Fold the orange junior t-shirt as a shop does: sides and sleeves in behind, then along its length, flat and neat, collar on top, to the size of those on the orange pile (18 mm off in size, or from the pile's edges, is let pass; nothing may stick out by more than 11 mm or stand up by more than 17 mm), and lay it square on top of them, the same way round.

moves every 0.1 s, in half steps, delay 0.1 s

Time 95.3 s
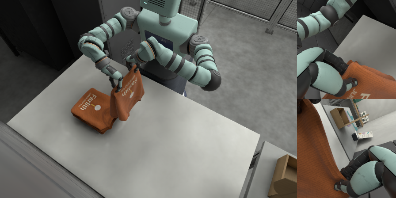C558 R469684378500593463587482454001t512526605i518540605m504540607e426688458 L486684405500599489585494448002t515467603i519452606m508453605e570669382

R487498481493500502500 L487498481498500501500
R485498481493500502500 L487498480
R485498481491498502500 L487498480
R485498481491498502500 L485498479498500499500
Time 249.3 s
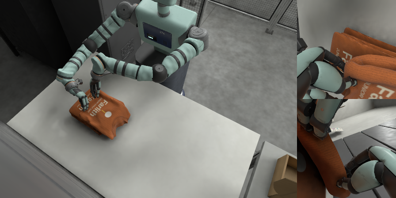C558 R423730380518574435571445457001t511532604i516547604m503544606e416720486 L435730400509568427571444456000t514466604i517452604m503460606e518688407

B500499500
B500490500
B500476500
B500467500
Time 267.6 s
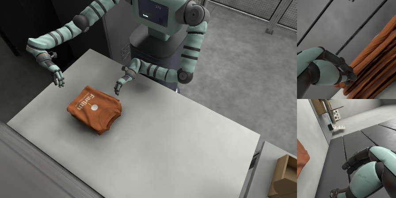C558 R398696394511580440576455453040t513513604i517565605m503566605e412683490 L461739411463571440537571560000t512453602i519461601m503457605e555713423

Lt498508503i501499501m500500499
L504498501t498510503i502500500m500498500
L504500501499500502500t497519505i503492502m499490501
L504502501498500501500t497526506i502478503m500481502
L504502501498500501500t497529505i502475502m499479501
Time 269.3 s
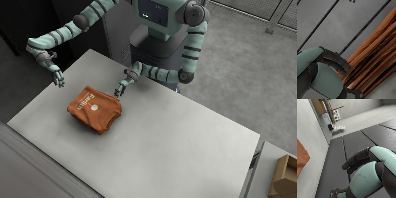C558 R398696394511580440576455453040t513513604i517565605m503566605e412683490 L463743411460566436535576556040t512487605i518434605m503434605e557715425

hold
L502498501
hold
hold
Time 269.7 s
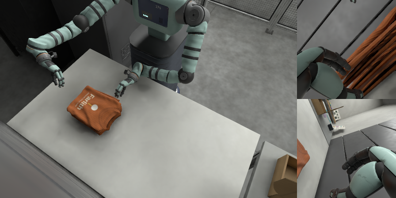C558 R398696394511580440576455453040t513513604i517565605m503566605e412683490 L463744410459564435534577555040t513487605i518434605m503434605e557715425

L499498496
L497500491501500498500
L495498490
L496498493
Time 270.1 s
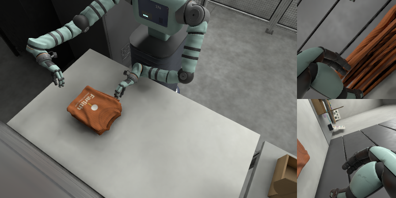C558 R398696394511580440576455453040t513513604i517565605m503566605e412683490 L463744409460565435534576555040t513487605i518434605m503434605e556715425

L498498493
L496496493
L497496491
L497496491
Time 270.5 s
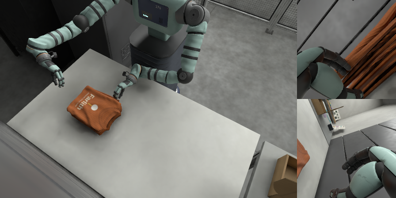C558 R398696394511580440576455453040t513513604i517565605m503566605e412683490 L461744407460565435534576555040t513487605i518434605m503434605e555714424

L498498493e492492493
L496498493e490492493
L497498491e491494495
L497498491
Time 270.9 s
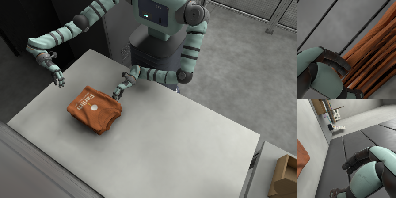C558 R398696395511580440576455453040t513513604i517565605m503566605e412683490 L460744405460564435534576555040t513487605i518434605m503434605e554713423

L498498493
L499498498
hold
hold
Lm500501500
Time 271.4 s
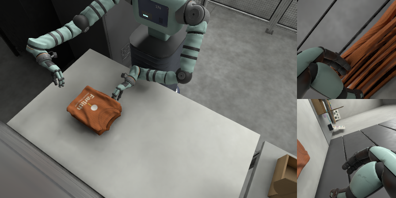C558 R398696394511580440576455453040t513513604i517565605m503566605e412683490 L459744404460565435534576555041t513487605i518434605m503434605e553712423

L504496501
L505494504499500502500
L505494510
L508494515
L509494517
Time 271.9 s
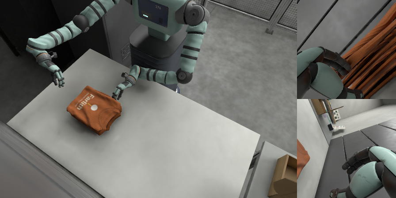C558 R398696394511580440576455453040t513513604i517565605m503566605e412683490 L460743406459564435534577555040t513487605i518434605m503435605e554713423

L509494519
L505490525501500498500
L500484529503500497500
L494480534505500497500
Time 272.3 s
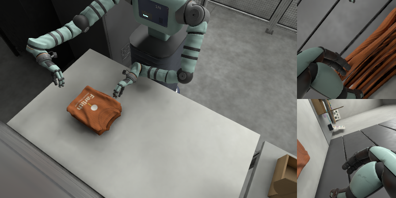C558 R398696394511580440576455453040t513513604i517565605m503566605e412683490 L461742410460565435534576555040t513487605i518434605m503435605e555714424

L490478535507500496500e483502508
L488476528507500496500
L487480521507500496500
hold
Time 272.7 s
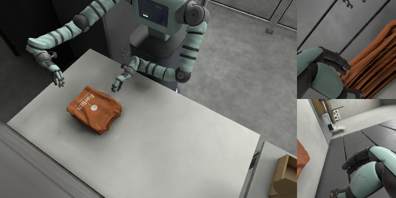C558 R398696394511580440576455453040t513513604i517565605m503566605e412683490 L459738416462570439537572559040t513487605i518434605m503435605e553715426

L501496504
hold
hold
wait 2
L502488494
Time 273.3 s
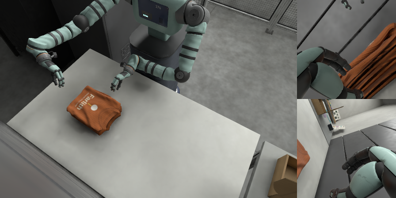C558 R398696394511580440576455453040t513513604i517565605m503566605e412683490 L458738417463571440537571560040t513487605i518434605m503435605e552715427

L503480488
L505478485
L505480483
L504484478
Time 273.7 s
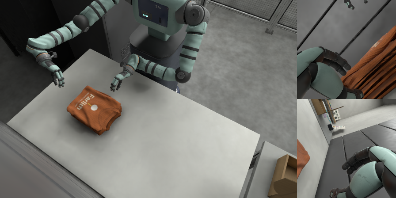C558 R398696394511580440576455453040t513513604i517565605m503566605e412683490 L459734414463571440537571560040t513487605i518434605m503435605e553714425

L502488473
L501492469e499480481
L501494469e500480479
L500496471e498484485
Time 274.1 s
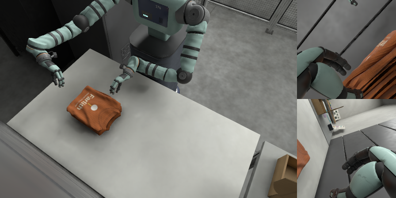C558 R398696394511580440576455453040t513513604i517565605m503566605e412683490 L459733408463571440537571560040t513487605i518434605m503435605e553711422

L499502477e497488489
L499506481
L498512485
L500514494
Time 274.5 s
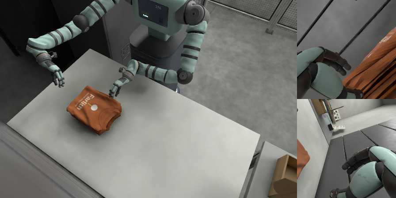C558 R398696394511580440576455453040t513513604i517565605m503566605e412683490 L458735403463571440537571560040t513487605i518434605m503435605e553708419

L502516501
L502516501
L502516501
L501512502
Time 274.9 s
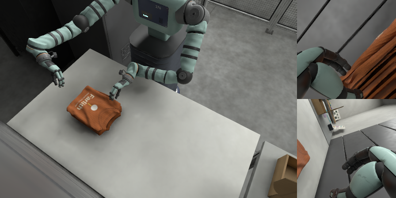C558 R398696394511580440576455453040t513513604i517565605m503566605e412683490 L458739402463571440537571560040t513487605i518434605m503435605e553710420

L501508502
L502506501
hold
hold
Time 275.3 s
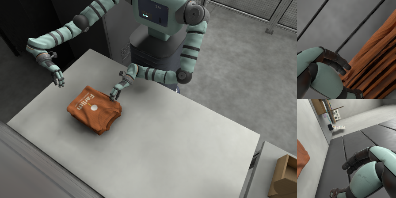C558 R398696394511580440576455453040t513513604i517565605m503566605e412683490 L457741402463571440537571560040t513487605i518434605m503434605e553710421

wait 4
L503494503
L503488503
L504482501
L502476501e498490493
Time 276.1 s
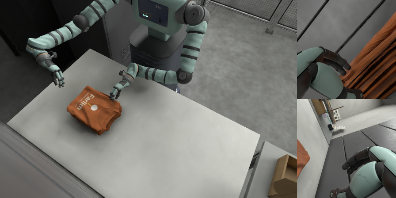C558 R398696394511580440576455453040t513513604i517565605m503566605e412683490 L458739403463571440537571560040t513487605i518434605m503434605e553710421

L501474502e497490491
L501474502e498492493
L498474506500498500500e494496498
L492478512
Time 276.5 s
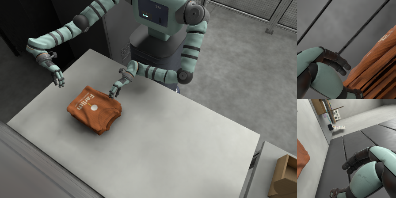C558 R398696394511580440576455453040t513513604i517565605m503566605e412683490 L457734403463571440537571560040t513487605i518434605m503435605e553708419

L488484519
L486488521
L490494514
hold
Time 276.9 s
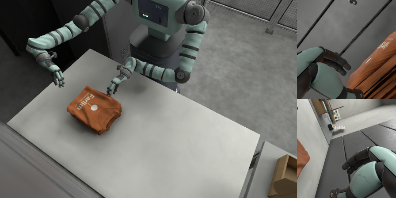C558 R397696394511580440576455453040t513513604i517565605m503566605e412683490 L454732407463571440537571561040t513487605i518434605m503435605e550710422

hold
L504496501
R505496504501502498500t500497500i500503500m500503500
R508500507506510495500t500492500i500509500m500508500 L507496506
R512504508511518491500t500486500i500514500m500513500 L509498513
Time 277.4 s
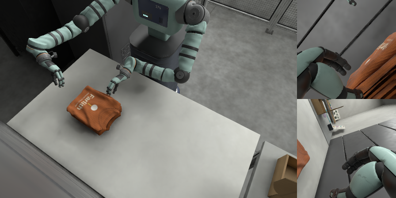C558 R398696395511580440575454453041t513512604i517566605m503567605e412683490 L454732407463571440537571561040t513487605i518434605m503435605e550710422

R514506510512522489500t500483500i500517500m500516500 L511498518500502500500
R514506510512522489500t500484499i500513500m500516500 L511496518
R516508509512522489500i500509499 L513498519
R514508508512522489500i500504499 L515498521
